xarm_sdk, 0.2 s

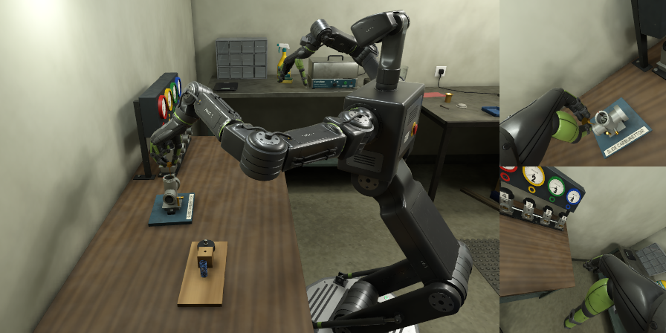R 438 -174 301, 0 0 -100, 100 0 0, 96, tips 15 -12 123, 21 106 124, 4 106 125, -13 107 122, -28 104 102. L 486 480 186, -1 -1 -100, -80 -60 1, 9, tips 16 -33 125, 24 -56 125, 6 -59 126, -10 -43 56, -22 -42 51. Base. Camera -254 1115 631, 52 -73 -44, -82 -57 -1
right.set_servo_cartesian([437.8, -174.0, 300.8, -179.8, 0.0, 90.0])
right.set_gripper_position(850)
right.move_thumb(14.9, -12.0, 123.1)
right.move_index(21.1, 105.6, 124.2)
right.move_middle(3.9, 106.3, 125.3)
right.move_ring(-12.5, 106.7, 121.6)
right.move_little(-28.1, 104.3, 102.2)
left.set_servo_cartesian([486.4, 479.9, 185.7, 179.4, 0.0, -53.2])
left.set_gripper_position(81)
left.move_thumb(15.6, -33.4, 124.6)
left.move_index(23.6, -56.2, 125.2)
left.move_middle(6.1, -58.8, 125.8)
left.move_ring(-10.0, -42.9, 55.7)
left.move_little(-21.9, -41.8, 51.3)
base.move(0.0, 0.0, 0.0)

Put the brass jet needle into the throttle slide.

right.set_servo_cartesian([437.3, -174.1, 301.2, -179.9, -0.1, 90.0])
left.set_servo_cartesian([505.7, 469.6, 184.1, 179.7, 0.1, -53.2])
left.set_gripper_position(0)
left.move_thumb(15.6, -44.3, 121.6)
left.move_index(22.9, -52.8, 124.7)
left.move_middle(5.9, -51.8, 123.0)
left.move_ring(-9.8, -43.3, 55.6)
left.move_little(-21.6, -41.8, 51.4)
base.move(0.0, -0.1, 0.0)
